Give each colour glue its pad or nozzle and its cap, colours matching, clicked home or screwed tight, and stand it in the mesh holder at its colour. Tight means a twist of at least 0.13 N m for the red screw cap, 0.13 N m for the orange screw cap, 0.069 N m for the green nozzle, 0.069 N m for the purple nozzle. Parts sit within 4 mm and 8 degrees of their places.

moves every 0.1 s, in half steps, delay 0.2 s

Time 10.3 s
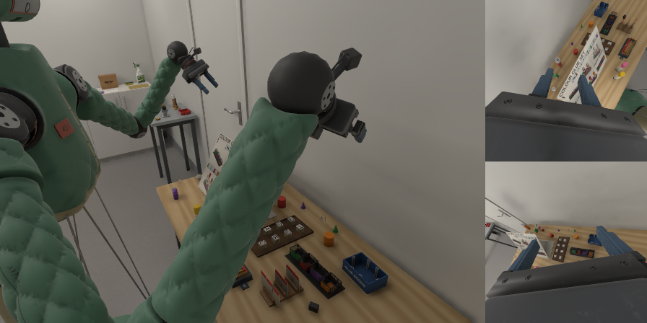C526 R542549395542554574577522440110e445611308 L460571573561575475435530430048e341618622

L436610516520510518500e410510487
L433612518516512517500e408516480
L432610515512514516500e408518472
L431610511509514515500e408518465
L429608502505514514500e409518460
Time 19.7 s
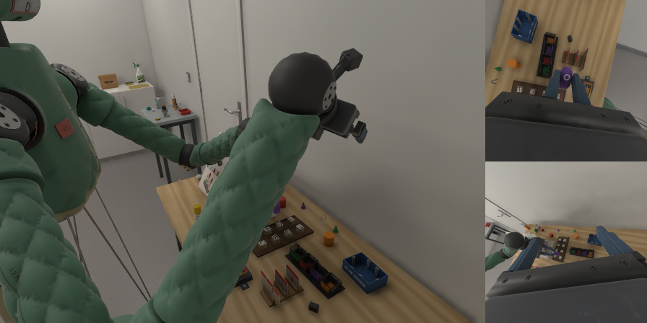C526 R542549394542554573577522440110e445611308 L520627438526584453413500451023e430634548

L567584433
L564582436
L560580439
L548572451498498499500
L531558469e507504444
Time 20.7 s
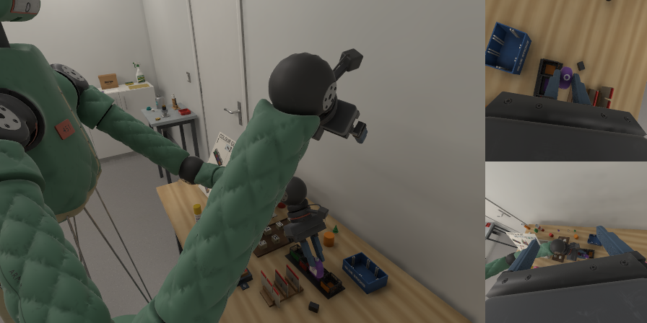C526 R542549394542554574577522440110e446611308 L544661413528584453414501450023e436635523

hold
hold
L498492508
L502486517
L511480536
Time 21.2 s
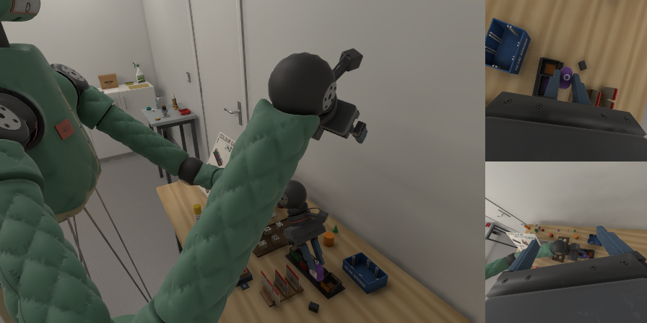C526 R542549394542554574577522440110e446611308 L544663413528584453414501449023e435635524

L520478549
L524486552498502499500
L516496540
L508508525
L502512509
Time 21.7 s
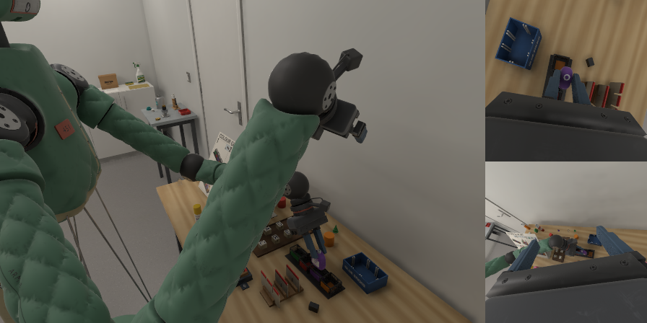C526 R542549394542554574577522440110e446611308 L548660423528584453413500450023e436633530

L498510501
hold
hold
hold
hold
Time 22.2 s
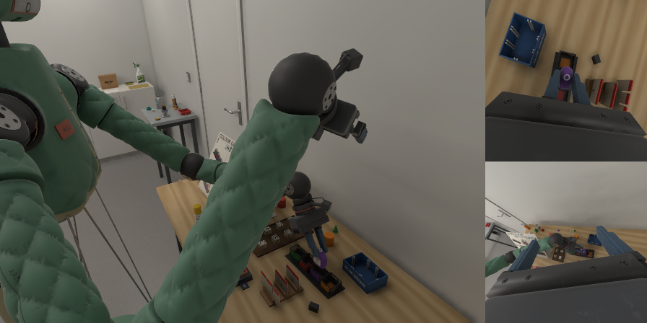C526 R542549394542554574577522440110e446611308 L549662424528584453413500450023e436633530

hold
L496494501
hold
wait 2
L498504501e503500480
L499516502
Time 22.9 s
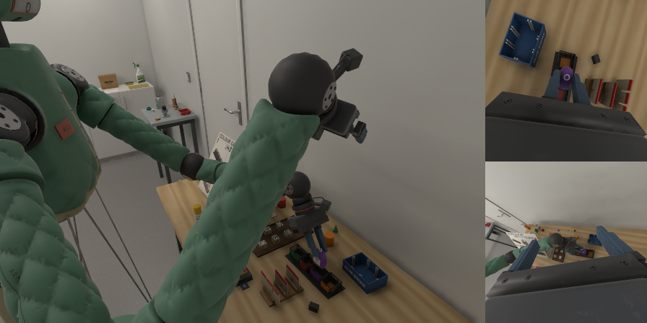C526 R542549394542554574577522440110e446611308 L549662424528584453413500450023e436634530

L498534501502500501500
L499544502
L498546501
L498538501
L497526503
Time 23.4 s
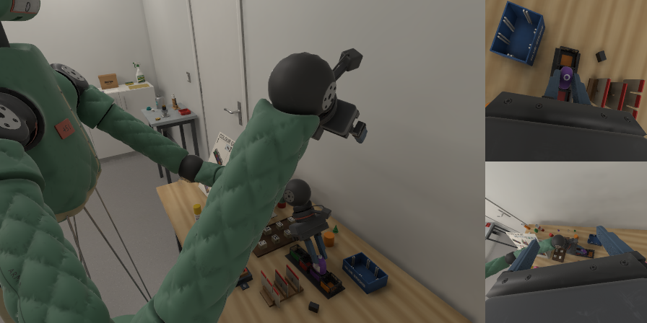C526 R542549394542554574577522440110e446611308 L549670424527584453413500450023e434635528

L498514501
hold
L496500501
L498496501
hold
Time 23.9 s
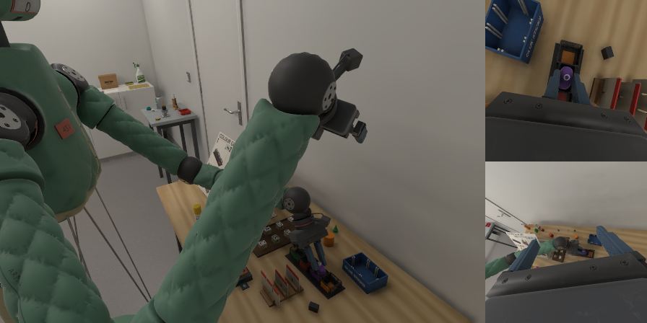C526 R542549394542554574577522440110e446611308 L549676424527584453413501450023e433637528

L498496501500500500513
L498496501
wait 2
L498494501
L498484501
L498466501
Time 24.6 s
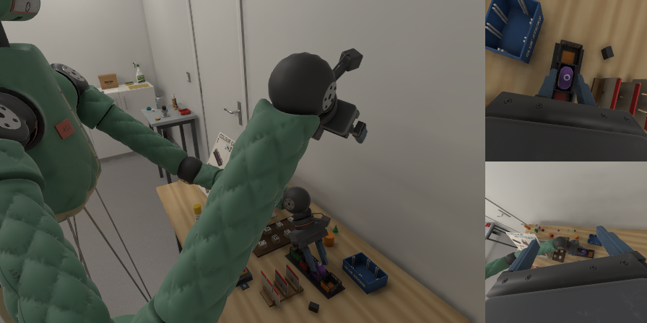C526 R542549394542554574577522440110e446611308 L549676425527584453413500450036e433637528

L498438501e516486494
L498410501e522480495
L498390508501498498500e528470503
L503374519503498497500e534458511
L510384548508496492500
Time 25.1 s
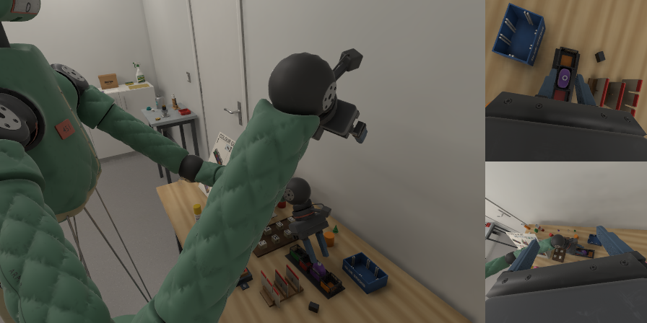C526 R542549394542554574577522440110e446611308 L549662425527584453413501450036e436633530

L519396577516494486500
L522422603522492481500
L527436617525490478500e512462563
L527452625527490476500e502470565
L523460624526490478532
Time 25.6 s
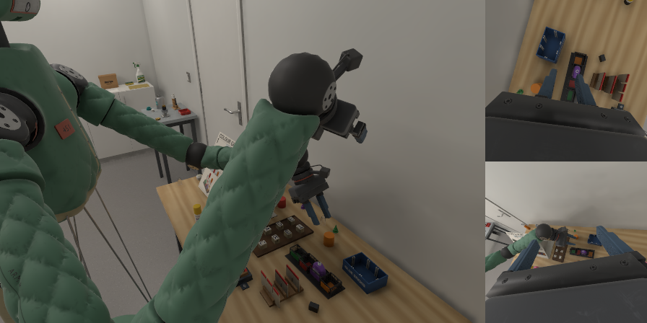C526 R542549394542554574577522440110e446611308 L553637442540585466417517447036e440623545

L513466632526490480500
L502476635524492481500
L490486638523492485500e469486579
L482492638519492491500e461490577
L471496639519492492500e454490579
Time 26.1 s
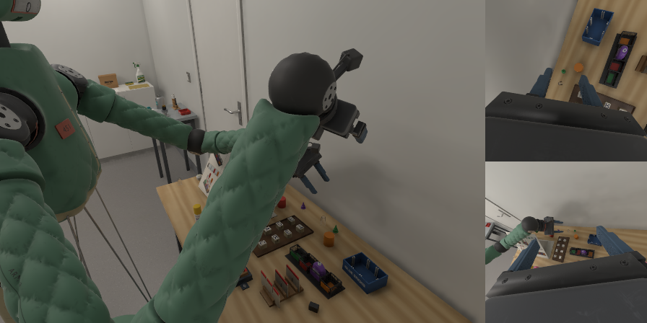C526 R542549394542553574577522440110e445611308 L557629472556582487426541447064e437618563

L466502638518494494500e449490582
L458508634515494498500e446490579
L457508631513494499500e443488574
L453512630513494499500e437486572
L449516631514496502500e434486571
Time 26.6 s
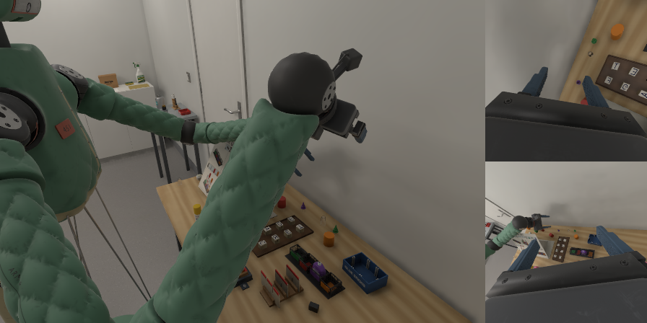C526 R542549394542554574577522440110e445611308 L549630510561579504433555450068e420614590

L445518630512496503500
L443520628512496503500
L442522627509494504500
L442522625505496505500
L440524625502498507500
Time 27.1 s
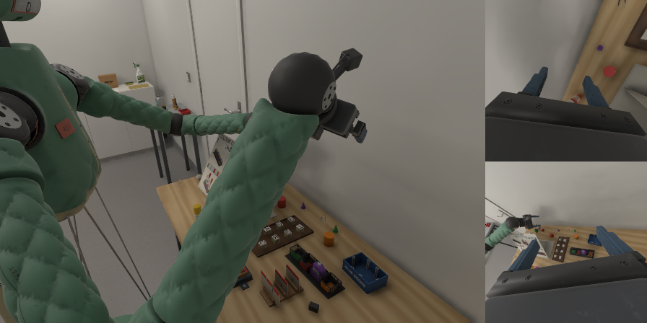C526 R542549394542553574577522440110e445611308 L538634540560579514434559454068e404611606

L441526621498500508500
L441528615493500511500
L438530616487500511500
L440532600477504515500
L445534585471506517500
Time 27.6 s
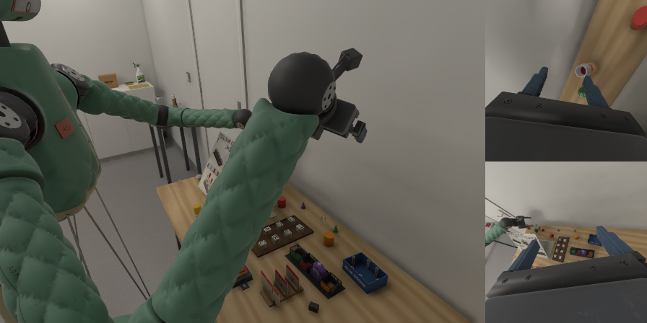C526 R542549394542554574577522440110e445611308 L523641571555582516431555453068e382603622

L453532560464508517500
L461528539462510517500
L466526528459510516500
L468526519459510514500
L471526515461508515500
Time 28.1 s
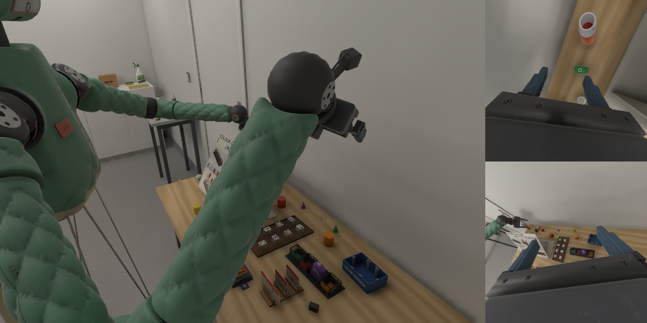C526 R542549395542554573577522440110e445611308 L510650591542590490422531446068e365595631

L475532510463508515500
L488538499472506511500
L497546487484504506500
L505542481493502502500
L507528481
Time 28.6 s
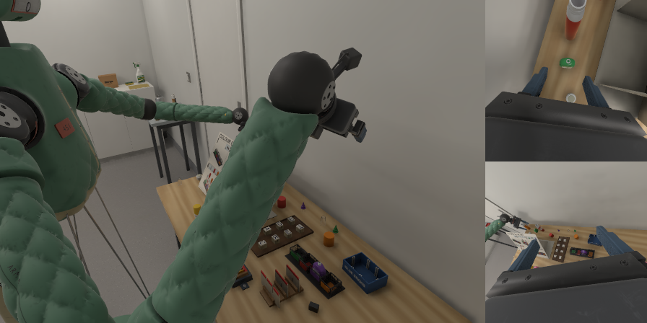C526 R542549395542554573577522440110e445611308 L504660594529585457416501446068e363599630

L503512490500500500500
hold
L498496499
hold
hold
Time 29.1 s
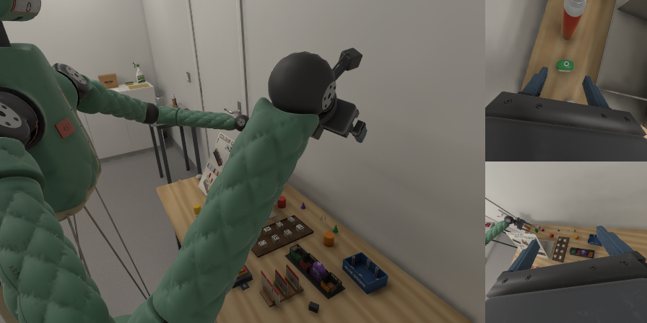C526 R542549395542554573577522440110e445611308 L505666591528585455415500447068e364601628

hold
L499498496
hold
hold
hold
L501502496500492500500
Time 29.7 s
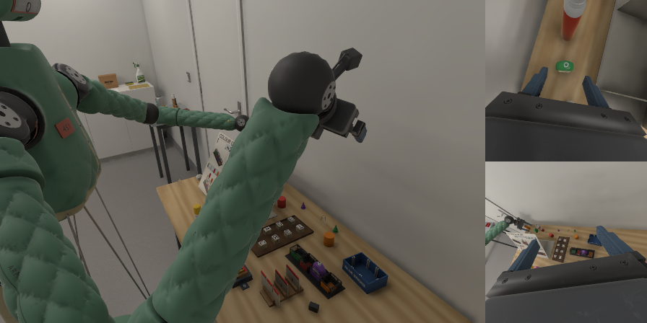C526 R542549395542554573577522440110e445611308 L506666591528585455415500447068e365602628

L504510491500486500500
L506522485500480500500
L509532482500480500500
L514538479502486499500
L516536479
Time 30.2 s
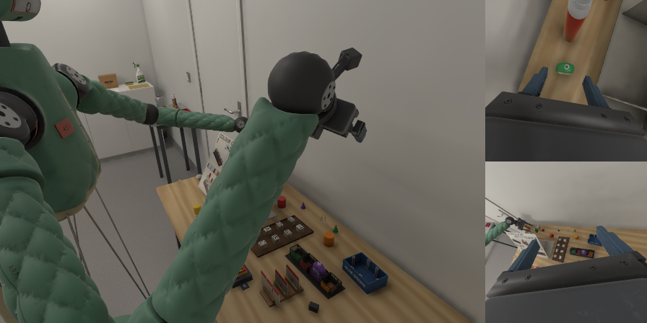C526 R542549395542554573577522440110e445611308 L507668589531585457420500440068e364603627

L510528484
L506518491500500500500
L501506496
hold
L499496498500500500472
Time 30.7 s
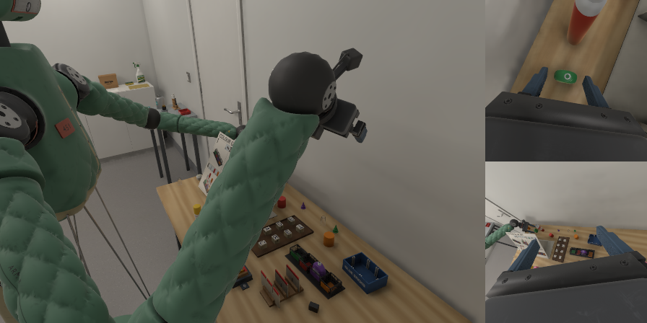C526 R542549395542554573577522440110e445611308 L510677585534585460424500435068e367608624

hold
L498498499
hold
hold
hold
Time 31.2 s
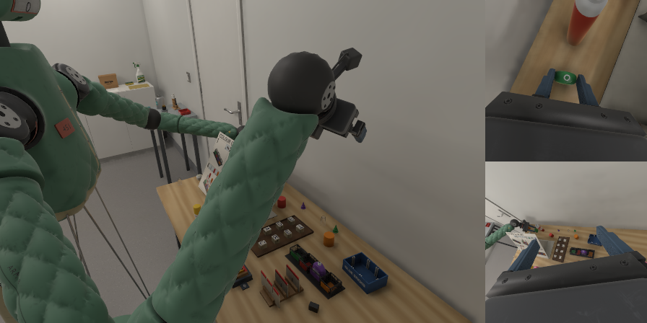C526 R542549395542554573577522440110e445611308 L510677585534585460424500435042e367608624

L498484499
L498468499
L500438500
L498412499
L498384499
L497368495
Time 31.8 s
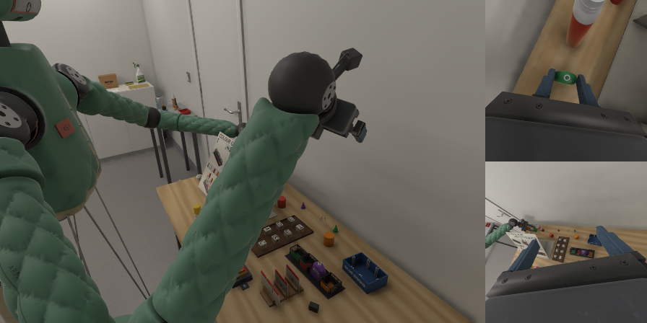C526 R542549395542554573577522440110e445611308 L510672585534585460424500435042e367606625

L500362485500496500500
L501366471500494500500
L503370457500490500500
L506370448498488499500
L505378441498488499500
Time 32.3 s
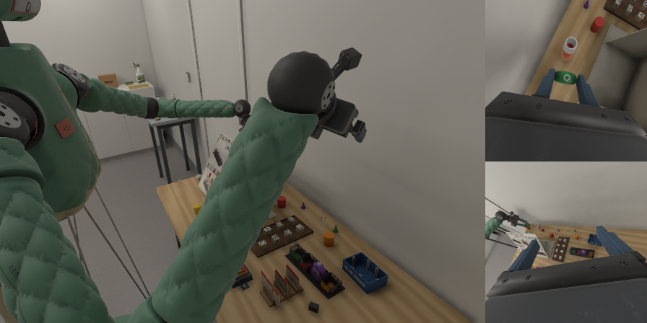C526 R542549395542554573577522440110e445611308 L511637581536585461426501433042e368592632

L507376436500486500500
L506380431500486500500
L507382427500484500500
L507386427500484500500
L505386425500484500500
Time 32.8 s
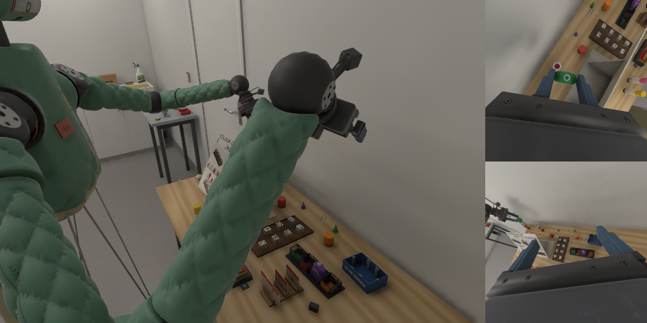C526 R542549395542554573577522440110e445611308 L512606566540585466435500424042e377587631

L506388423500482500500
L507388419498480499500
L508394413498480499500
L508400409500478500500
L508408401500474500500
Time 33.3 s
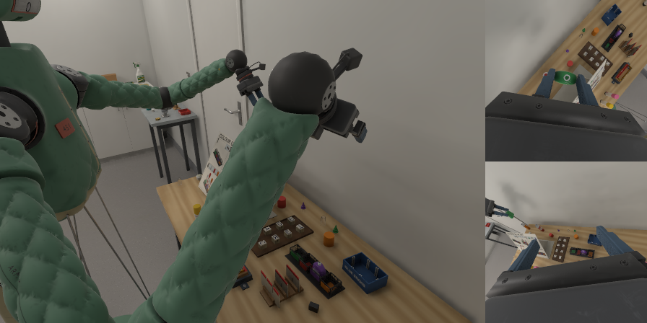C526 R542549395542554573577522440110e445611308 L515580548545585472447500415042e392582627

L511420397500470500500
L511440389500466500500
L511458381501464498500
L511488379501460498500
L511514379500458500500e596486412
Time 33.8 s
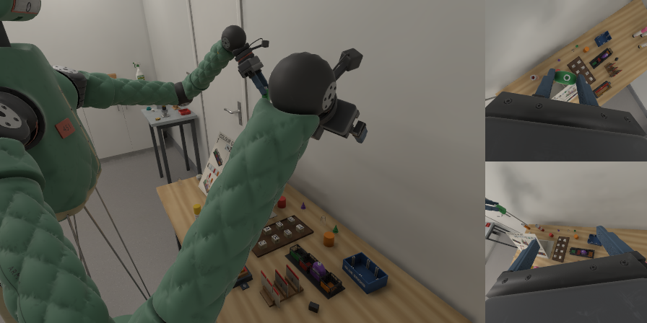C526 R542549394542554573577522440110e445611308 L518558519550585486472500404042e424574609

L511540389500458500500e581478420
L511556397498460499500e567466433
L512572402498462499500e562456436
L512580408498466499500e558474429
L513590412500468500500e554486427
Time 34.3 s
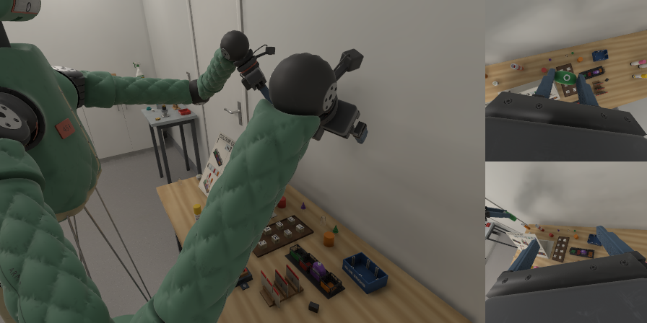C526 R542549394541554574577522440110e445611308 L522565492552585503505501400042e441569593

L516598417500472500500e550506422
L519602427500476500500e542528420
L520608433498480499500e537526423
L520614439498482499500e533518428
L521614445498484499500
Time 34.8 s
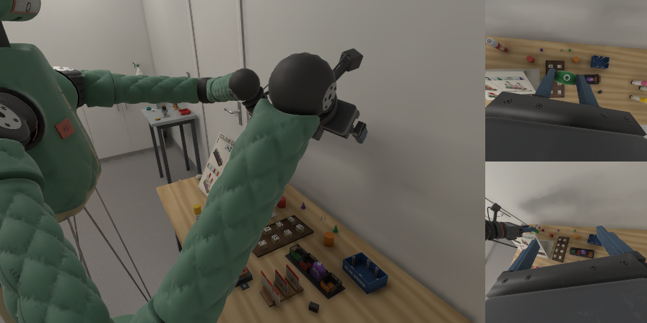C526 R542549394542554574577522440110e445611308 L527592467549585518534501406042e456568572

L521616452500488500500
L520618456500490500500
L519620458501490498500
L519624460499490498500
L517626467498492499500
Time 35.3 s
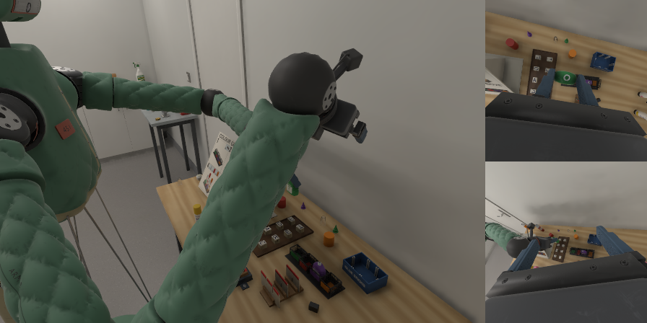C526 R542549394542554573577522440110e446611308 L533623454546585524545501411042e460580556

L512622476500494500500
L504614486e491554456
L499594496e489544470
L498564501e491532481
L498542501e494524484
